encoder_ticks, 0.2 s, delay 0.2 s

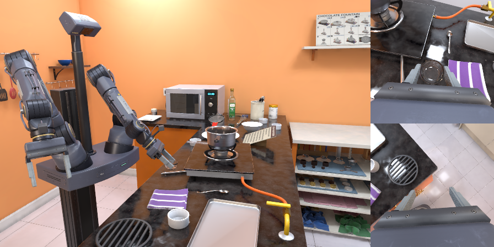R joints 33 -1 5 109 -20 38 0, 409 -447 1070, 40 -15 -91, -34 -94 0, 88. L joints -75 61 -52 113 -40 21 105, 488 63 963, 61 35 -71, 50 -87 0, 59. Torso joints 546. Base. Camera 1191 -861 1430, -54 81 -24, 83 56 -1
2425,2040,2110,3292,1817,2480,2051,88,1191,2743,1457,3330,1592,2287,3245,59,546,0,0,2048

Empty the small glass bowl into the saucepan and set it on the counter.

2426,2041,2109,3292,1818,2479,2049,88,1191,2744,1457,3329,1592,2288,3245,53,546,5,-11,2060
